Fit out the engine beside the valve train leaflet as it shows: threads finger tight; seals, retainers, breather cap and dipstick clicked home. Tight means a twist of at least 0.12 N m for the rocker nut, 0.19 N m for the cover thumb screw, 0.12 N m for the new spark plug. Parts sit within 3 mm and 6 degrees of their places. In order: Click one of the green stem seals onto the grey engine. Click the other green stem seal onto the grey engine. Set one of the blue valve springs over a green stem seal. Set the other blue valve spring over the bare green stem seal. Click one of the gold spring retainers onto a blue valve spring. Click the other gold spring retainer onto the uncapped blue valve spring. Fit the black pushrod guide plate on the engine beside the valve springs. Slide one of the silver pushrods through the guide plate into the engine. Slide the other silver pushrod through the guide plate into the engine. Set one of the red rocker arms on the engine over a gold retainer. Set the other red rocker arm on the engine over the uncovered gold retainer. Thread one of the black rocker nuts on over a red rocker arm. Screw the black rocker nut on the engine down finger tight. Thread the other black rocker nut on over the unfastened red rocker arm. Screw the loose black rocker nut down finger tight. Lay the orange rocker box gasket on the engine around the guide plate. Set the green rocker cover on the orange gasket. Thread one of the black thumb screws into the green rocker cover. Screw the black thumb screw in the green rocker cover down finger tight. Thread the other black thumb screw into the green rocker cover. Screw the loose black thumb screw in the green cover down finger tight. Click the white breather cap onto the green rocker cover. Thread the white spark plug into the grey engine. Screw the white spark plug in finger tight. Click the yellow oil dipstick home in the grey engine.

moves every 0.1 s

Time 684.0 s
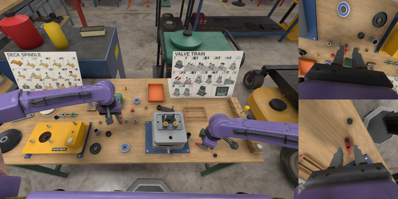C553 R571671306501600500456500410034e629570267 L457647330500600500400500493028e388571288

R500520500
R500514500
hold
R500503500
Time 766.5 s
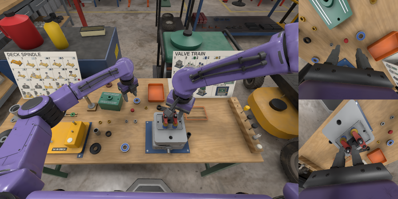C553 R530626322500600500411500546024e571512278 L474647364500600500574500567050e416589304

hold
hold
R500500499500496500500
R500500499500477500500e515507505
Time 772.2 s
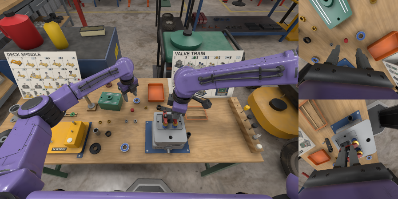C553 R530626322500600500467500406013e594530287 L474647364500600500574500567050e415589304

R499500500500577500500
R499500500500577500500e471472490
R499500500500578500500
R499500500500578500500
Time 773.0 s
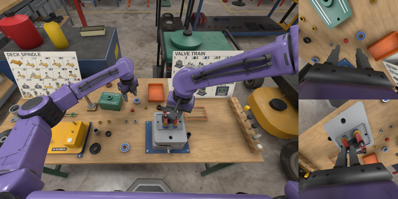C553 R530626322500600500406500533013e575514280 L474647364500600500574500567050e416589304

R499500500500513500500
hold
hold
hold
R500500500500500500511
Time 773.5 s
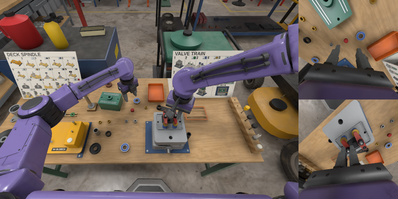C553 R530626322500600500408500539013e573513279 L474647364500600500574500567050e416589304

hold
hold
R500500500
R500500500500496500500
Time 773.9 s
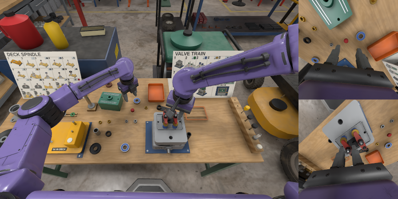C553 R530626322500600500408500539024e573513279 L474647364500600500574500567050e416589303

R500500500500476500500
R500500500500454500500e524514510
R500500500500436500500
R500500500500427500500e537525515
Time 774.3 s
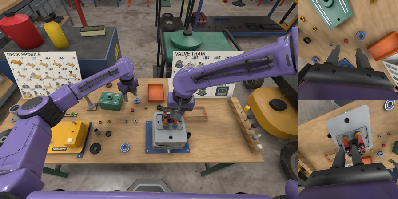C553 R530626322500600500400500503024e579516281 L474647364500600500574500567050e416589304

R501500500500424500500
R501500500500423500500e534529514
R500500500500423500500
R500500501500423500500e528530511
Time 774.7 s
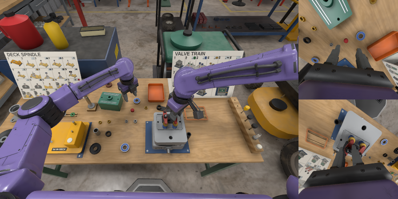C553 R530626322500600499430500428024e590525285 L474647364500600500574500567050e416589303

R500500501501423500500
R500500501501423500500e524530509
R500500500500423500500
R500500500500423500500e519529508
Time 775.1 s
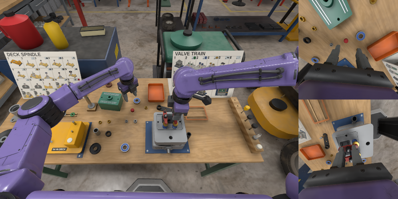C553 R530626322500600500507500400024e597534288 L474647364500600500574500567050e416589303

R500500500500423500500
R500500500500423500500e516528505
R501500500500423500500
R501500500500423500500
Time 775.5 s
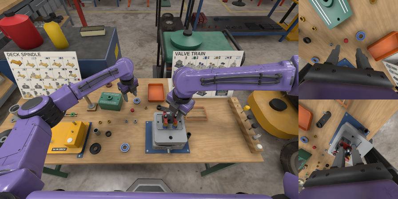C553 R530626322500600500578500438024e602542290 L474647364500600500574500567050e416589303

R500500500500423500500e511525504
R500500500500423500500
R500501500500423500500
R500500500500423500500e508524503
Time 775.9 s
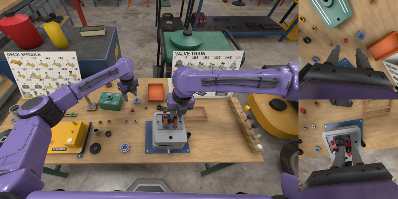C553 R530626322501600500599500516024e605549292 L474647364500600500574500567050e416589303

R500500500500423500500
R500500500500423500500
R500500500500423500500e507522501
R500500500500424500500
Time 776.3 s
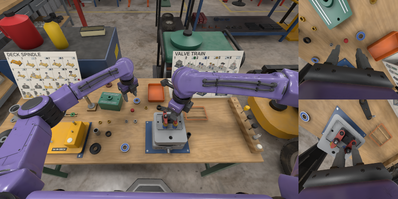C553 R530626322501600500554500584024e607556292 L474647364500600500574500567050e416589303

R500500500500434500500
R500500500500447500500
R500500500500466500500
hold
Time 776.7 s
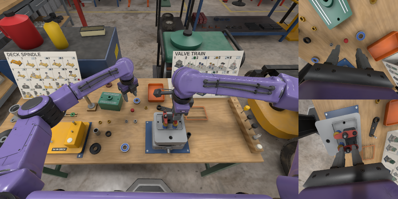C553 R530626322500600500494500600024e608561293 L474647364500600500574500567050e416589303

hold
R500500499499498500476
hold
R500500500
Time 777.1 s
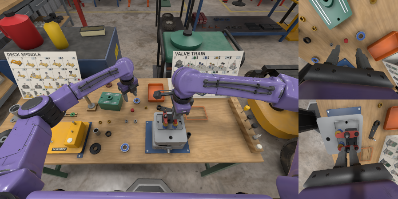C553 R530626322500600500488500599013e608561293 L474647364500600500574500567050e416589304

hold
R500500500500502500500
R500501500500508500500e501503500
R500501500500518500500
R500501500500537500500
